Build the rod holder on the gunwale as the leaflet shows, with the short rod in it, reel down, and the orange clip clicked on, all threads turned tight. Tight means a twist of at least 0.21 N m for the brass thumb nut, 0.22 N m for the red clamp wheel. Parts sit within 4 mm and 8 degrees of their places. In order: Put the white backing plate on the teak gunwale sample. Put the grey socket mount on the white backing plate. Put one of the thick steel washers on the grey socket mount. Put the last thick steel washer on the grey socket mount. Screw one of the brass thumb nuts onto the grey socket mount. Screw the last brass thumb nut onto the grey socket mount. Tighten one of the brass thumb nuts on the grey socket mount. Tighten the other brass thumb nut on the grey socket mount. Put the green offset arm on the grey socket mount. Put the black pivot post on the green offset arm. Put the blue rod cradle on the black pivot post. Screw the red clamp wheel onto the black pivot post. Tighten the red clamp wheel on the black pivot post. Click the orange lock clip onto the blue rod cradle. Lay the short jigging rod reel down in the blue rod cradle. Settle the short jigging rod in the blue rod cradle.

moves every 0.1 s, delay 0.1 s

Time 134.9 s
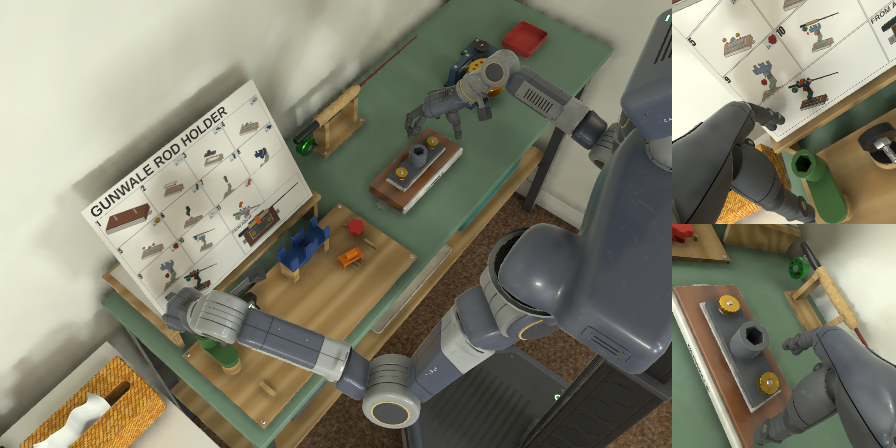C557 R559796506500600501401500510088t515496624i524599626m506601625r490540566l479539559e647761462 L437782376500600501577500436096t516512623i524394624m507394625r490460566l478461560e523758334

Rt500513500i500493499m500487500
Rt500514500i500491499m500487500
Rt500514500i500488500m500488500
Rt500507500i500488500m500488500
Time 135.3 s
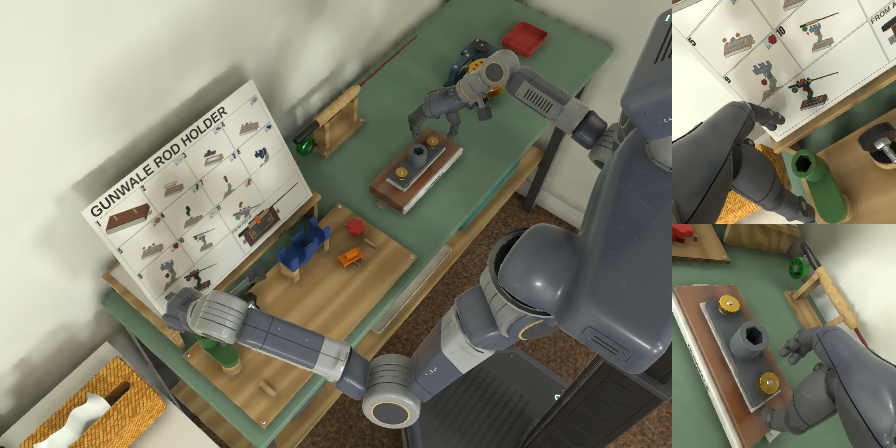C557 R559796506500600501401500510055t515514624i524585625m506584625r490540566l479539559e647761462 L437782376500600501577500436096t516512623i524394624m507394625r490460566l478461560e523758334

Rt500503500i500488500m500490500
Rt500502500i500495500m500495500
Ri500495500m500496500
Rt500503500
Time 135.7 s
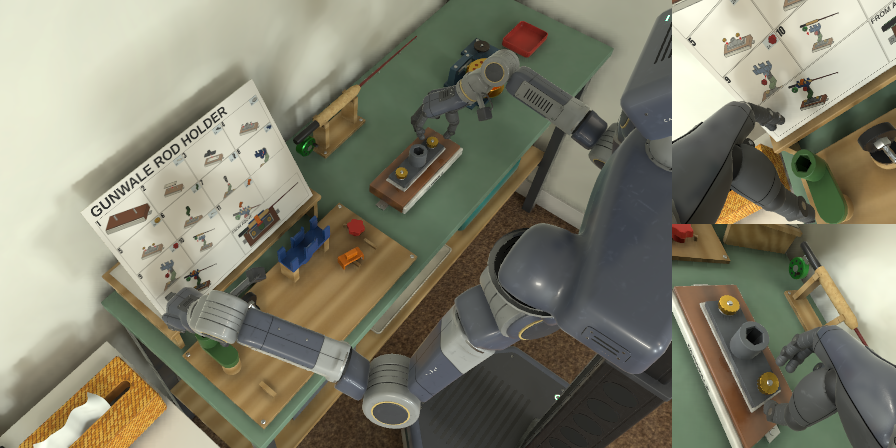C557 R559796506500600501401500510041t515518624i524574625m506574625r490540566l479539559e647761462 L437782376500600501577500436096t516512623i524394624m507394625r490460566l478461560e523758334

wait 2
Rt500504500i500498500m500498500
R501500499t500501500i501500500m500500501
R501505498i500501500m500501500
R500511497500499500500i500501500m500501500
R500512497
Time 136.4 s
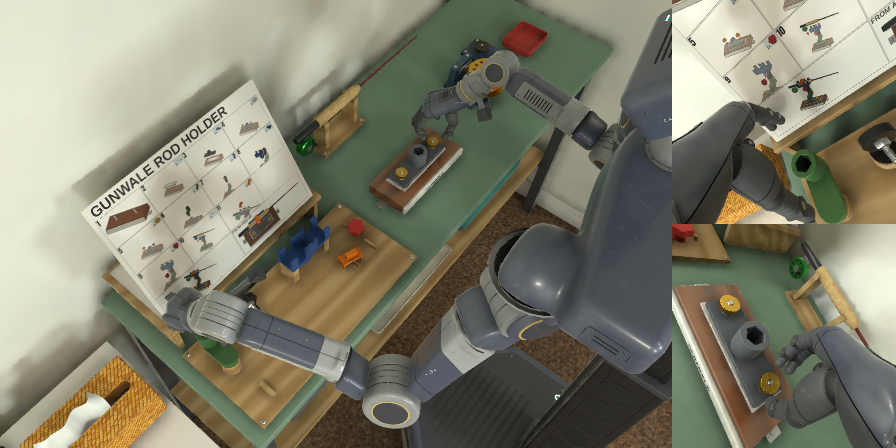C557 R559797506500600501401500510036t515521624i524573625m506573626r490540566l479539559e647761462 L437782376500600501577500436096t516512623i524394624m507394625r490460566l478461560e523758334

R500510497
R500506498
hold
R501499499
